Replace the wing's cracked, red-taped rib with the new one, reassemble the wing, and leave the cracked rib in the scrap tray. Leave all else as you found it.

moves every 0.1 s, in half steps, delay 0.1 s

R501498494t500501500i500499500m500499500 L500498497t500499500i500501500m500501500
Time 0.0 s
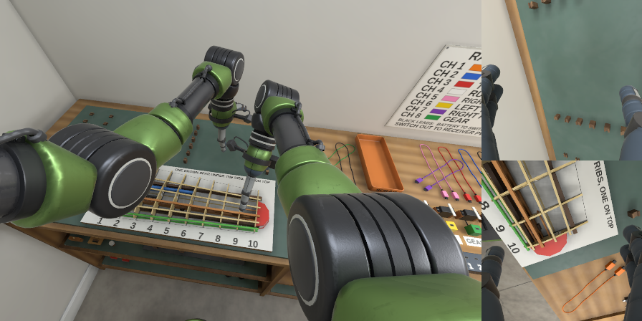C551 R514624332500600500542500591126t500425646i512574647m488574647e526545264 L497620382520588543464548420126t500575645i512426647m488426647e457558293

R516498497502508496500t500509500i500491500m500491500 L514494491502510499500t500491500i500509500m500509500
R539496504505520491500t500512500i500488500m500488500 L534488485506524498500t500488500i500512500m500512500
R560494508507532484500t500511500i500489500m500489500 L552482476509538498500t500489500i500511500m500511500
R572494509510538481500t500510499i500490499m500490499 L561480471510544497500t500489500i500511500m500511500
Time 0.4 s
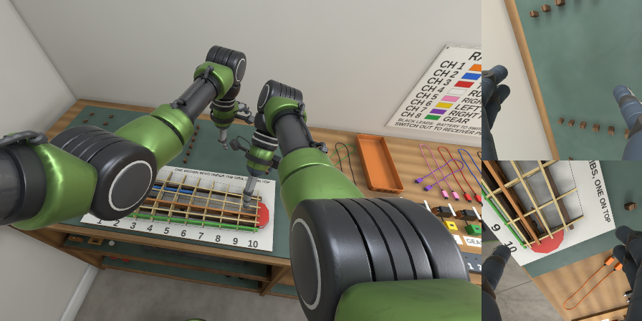C551 R519624333505600501550496587109t500436646i512562647m488562647e528547262 L501619381525587543456550425110t500564646i512437647m488437647e458558291

R575492506510540481500t500511500i500489500m500489500 L563478467510548497500t500489500i500511500m500511500
R575492504510542481500t500511500i500489500m500489500 L562478465510548497500t500489500i500511500m500511500
R572490500509542482500t500512500i500488500m500488500 L558478463509548498500t500489500i500511500m500511500
R570490497509542482500t500511500i500489500m500489500 L555480460509548498500t500489500i500511500m500511500
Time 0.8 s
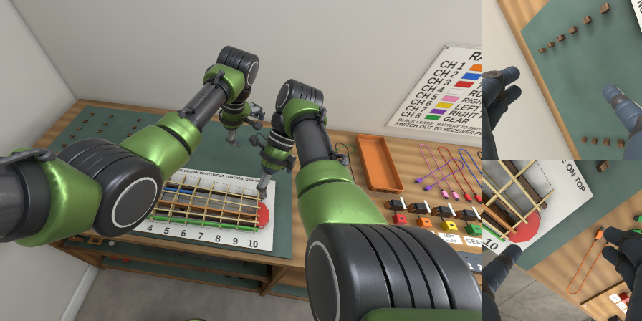C551 R532623334516599504568486572084t500449646i512550647m488550647e532552258 L512616375538584539438554443085t500552646i512449647m488449647e460561287

R570488495507542484500t500511500i500489500m500489500 L554478459510548500500t500489500i500511500m500511500
R571486492507544484500t500511500i500488500m500488500 L553478454510548500500t500489500i500511500m500511500
R569484490507544484500t500512500i500488500m500488500 L550478454510546500500t500489500i500512500m500512500
R567484484509544485500t500512500i500488500m500488500 L548480451510546500500t500488500i500512500m500512500
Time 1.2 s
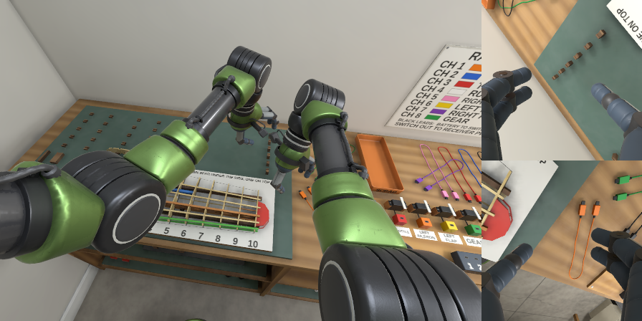C551 R543621333527596503582476552058t500462646i512537647m488537647e536556254 L521612368548582531426557465059t500539646i512462647m488462647e461563283

R566484483509544485500t500512500i500488500m500488500 L545480451510548502500t500488500i500512500m500512500
R563484480508544488500t500513500i500488500m500488500 L542480448510548502500t500487500i500513500m500513500
R560482479508546488500t500513500i500487500m500487500 L540480447510548502500t500487500i500513500m500513500
R557482475507546489500t500513500i500487500m500487500 L536482445510548502500t500487500i500513500m500513500
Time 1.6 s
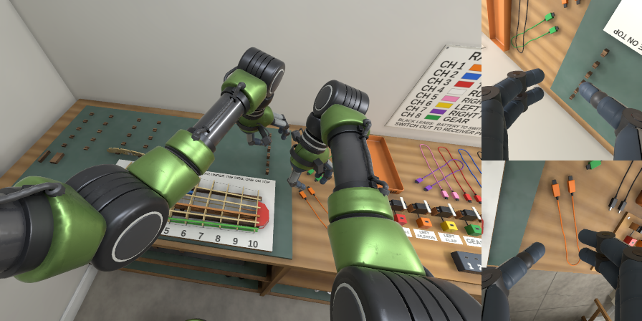C551 R555619330534594500590467529029t500477646i512523647m488523647e539560250 L529609360555581521419558490030t500524646i512477647m488477647e462565279

R555482473508546491500t500504499i500497499m500497499 L533482445511548504500t500493500i500506500m500506500
R554482472508546491500t500508497i500494498m500494498 L530482445509548505500t500492497i500506498m500506498
R554480469508546491500t500505500i500495500m500495500 L527482445509546505500t500495499i500505499m500505499
R550480467509546492500t500506498i500495499m500495499 L524482444509546505500t500493497i500506498m500506498
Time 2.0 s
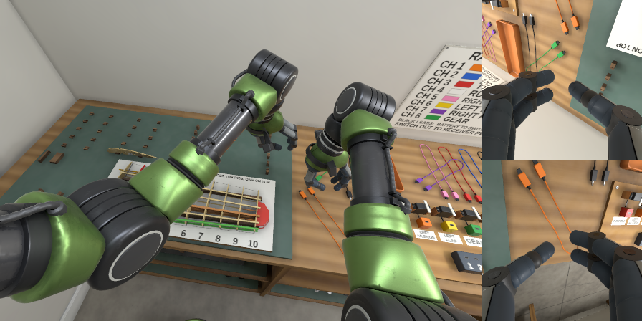C551 R564616326538592494592462502012t500486644i512515646m488515646e542563245 L534606351557581511418555516012t500514644i512485646m488485646e463567275

R548480464508548494500t500511496i500491497m500491497 L520484442511546507500t500488496i500510497m500510497
R545480463509548495500t500500501i500498500m500498500 L517484442511546507500t500500501i500502501m500502501
R542478463509548495500t500503499i500497499m500497499 L516482443511548507500t500499500i500501500m500501500
R541478462509548495500t500506498i500495499m500495499 L513482446511546507500t500494498i500505499m500505499
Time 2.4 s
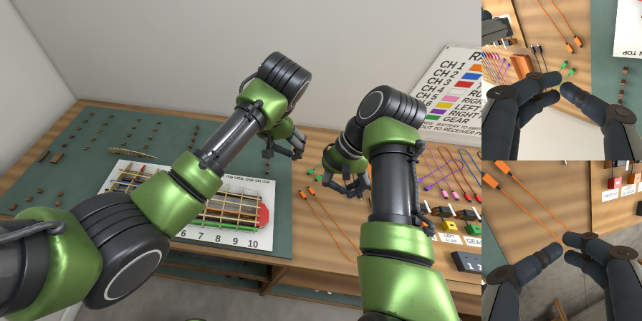C551 R572612320538592488588460475002t500491644i512510645m488510645e544566239 L537604341556583500424551541001t500509644i512490646m488490646e463569271

R537478460510548497500t500499501i500501501m500501501 L510484446510546510500t500503502i500498501m500498501
R534480459509548498500t500502500i500498500m500498500 L507486445510546510500
R531480459510546500500t500493503i500504502m500504502 L504484445512546511500t500507503
R528478459510546500500 L501484448512546511500
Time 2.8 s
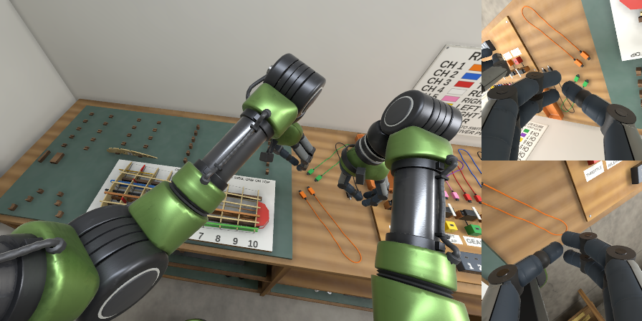C551 R578609313535592483577461450000t500493644i512508645m488508645e545569234 L539601332550586491435543563004t500511645i512489646m488489646e463570267

R526478459510546500500t500495502 L498484447512546511500
R526476459511548501500 L497484451512544511500
R521476460513548503500 L495484453514544511500
R520476458513548503500 L492484455513544513500
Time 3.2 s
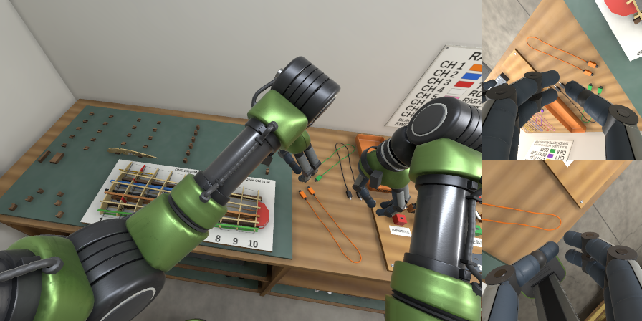C551 R582605307529593480560465428006t500488645i512511646m488511646e546572228 L538599324541590486452534581006t500512645i512489646m488489646e463572263

R518476459513546503500 L489484455513544513500
R517476461512546506500 L488484456513542513500
R514474460512546506500 L486484457514542514500
R511474460513546507500 L486484460514542514500
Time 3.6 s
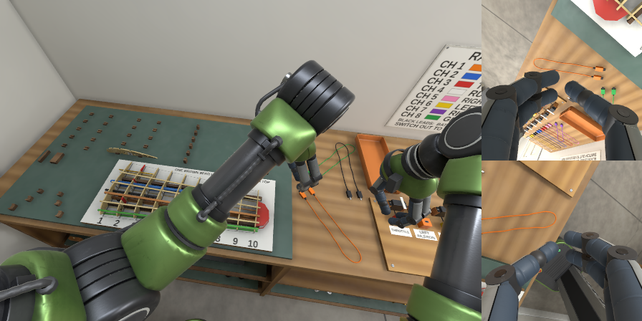C551 R585602300521596480540473412006t500488645i512511646m488511646e546575223 L537597316530594484471524593006t500512645i512489646m488489646e462573259

R510474461515544506500 L483482463515542516500
R508472462516544507500 L481480464515542516500
R507470464516544507500 L481480467515542516500
R505470465518544509500 L479480468515540516500
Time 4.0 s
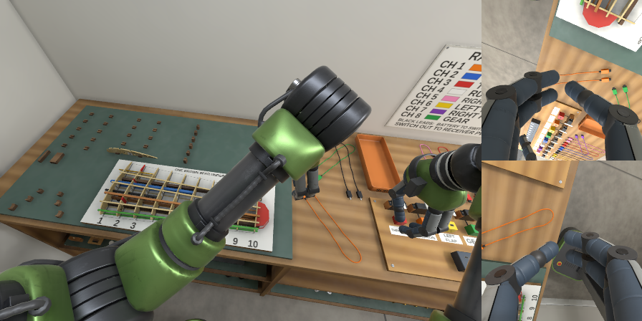C551 R587597294512598485516483403006t500488645i512511646m488511646e546577217 L533594311517598487493514599006t500512645i512489646m488489646e461575256

R504470466518544509500 L479478471515540516500
R504468466519544510500 L477478472517540517500
R502466468519544510500 L477476472517540517500
R499464467519542510500 L477476475518540519500
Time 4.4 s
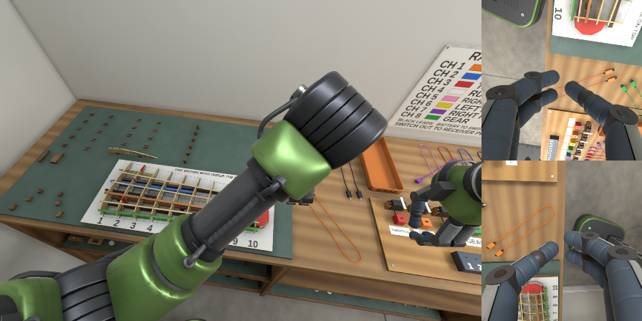C551 R587592289503600493491494401006t500488645i512511646m488511646e544578211 L530590306506600494516505599006t500512645i512489646m488489646e459576253

R499470473515534509500 L481478480514530514500
R499480483509520505500 L486486489509518508500
R499492493
hold
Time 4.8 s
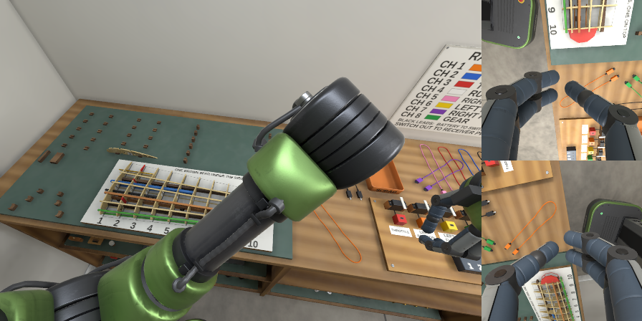C551 R587589286499600500477500403006t500488645i512511646m488511646e543579208 L527588304499600500529500596006t500512645i512489646m488489646e458577251

hold
hold
hold
hold
R495496497 L496498495
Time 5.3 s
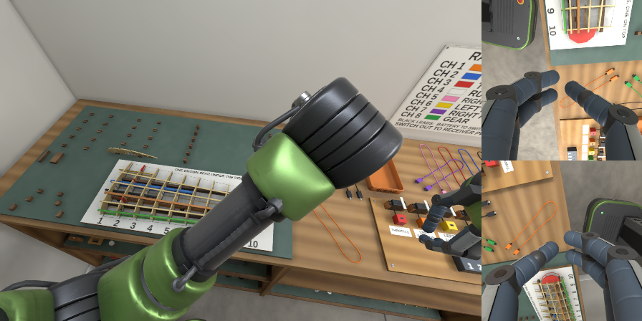C551 R587589286499600500477500403006t500488645i512511646m488511646e543579208 L527588304499600500529500596006t500512645i512489646m488489646e458577251

R495496497
R495496497
hold
hold
